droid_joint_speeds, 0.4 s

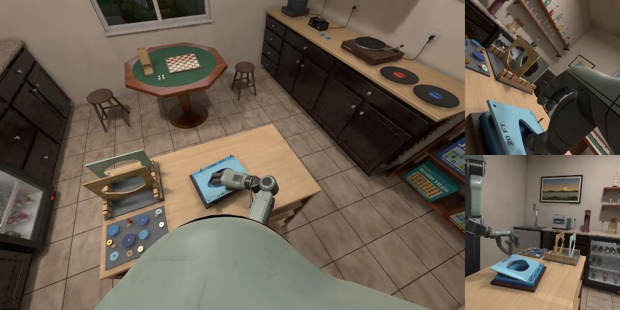R joints 33 1 95 68 -93 -92, 512 -14 152, 34 39 -86, 36 79 50, 56, tips 19 19 148, 31 94 150, 8 94 150, -13 49 80. Torso joints 783. Base. Camera 103 -11 954, 59 -9 -80, -15 -99 0

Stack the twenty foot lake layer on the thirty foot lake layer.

[-0.46, 0.38, -0.28, -0.47, -0.38, -0.03, 0.51, 0.000, 0.000, 0.000, 0.000, 0.000, 0.000, 0.000, 0.000, 0.000, 0.000, 0.000, 0.000, 0.000, 0.000, 0.000, 0.000]
